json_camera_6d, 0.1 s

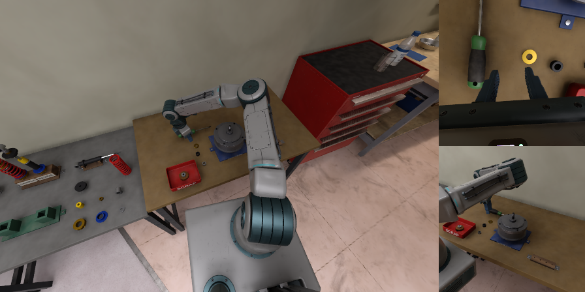R -168 -50 923, 16 46 87, 59 66 -46, 41. Base. Head -12 55. Camera 797, 0 -57 -82
{"arm": {"position": [-0.168, -0.050, 0.923], "rotation": [0.792, -0.587, 0.166, 0.589, 0.665, -0.460], "gripper": 0.041}, "base": [0.000, 0.000, 0.000], "head": [-0.217, 0.968]}

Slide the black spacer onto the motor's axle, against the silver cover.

{"arm": {"position": [-0.138, -0.007, 0.906], "rotation": [0.711, -0.605, 0.358, 0.702, 0.586, -0.405], "gripper": 0.041}, "base": [0.000, 0.000, 0.000], "head": [-0.216, 0.968]}
